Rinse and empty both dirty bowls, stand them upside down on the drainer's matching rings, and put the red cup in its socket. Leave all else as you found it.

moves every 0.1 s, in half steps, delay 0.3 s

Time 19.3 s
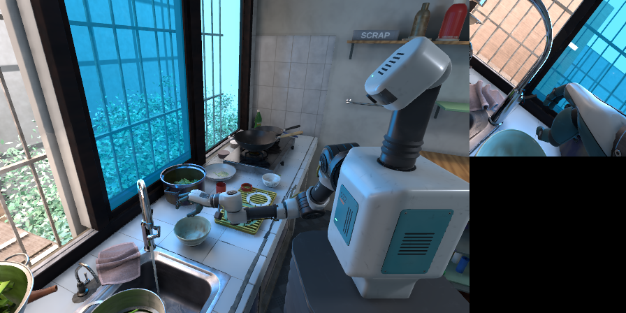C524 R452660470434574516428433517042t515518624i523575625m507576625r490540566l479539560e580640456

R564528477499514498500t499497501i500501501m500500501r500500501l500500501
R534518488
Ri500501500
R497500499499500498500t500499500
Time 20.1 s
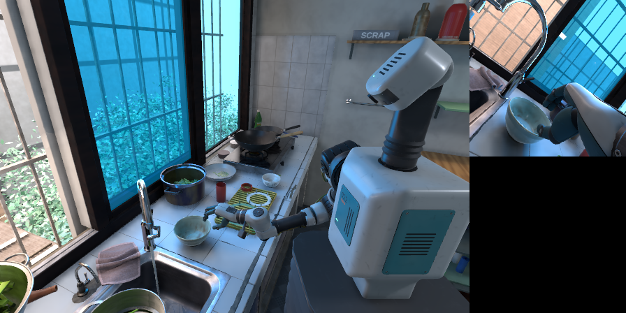C524 R478669462439575526431434530035t515522625i523572626m506572626r490540567l479539560e602638452

hold
R499496496
hold
hold
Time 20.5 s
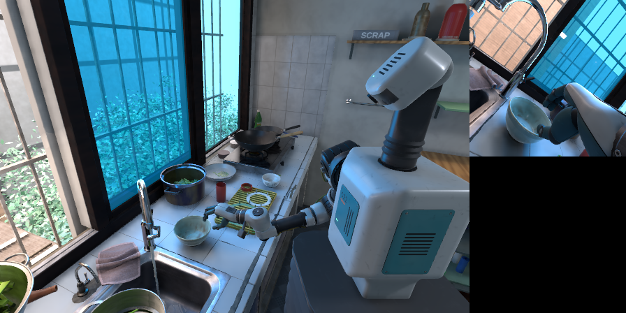C524 R478669462440575526431434530035t515521624i523572625m506572626r490540567l479539560e602638452

hold
hold
hold
R494514500
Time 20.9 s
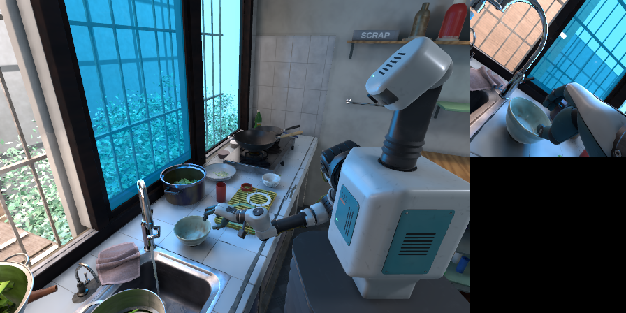C524 R478668462440575526431434530035t515521624i523572625m506572626r490540567l479539560e602638452

R489532504t500501500i500499500m500499500
R485552505
R484562508
R485560505t500506499i500497499m500497499r500500499l500500499
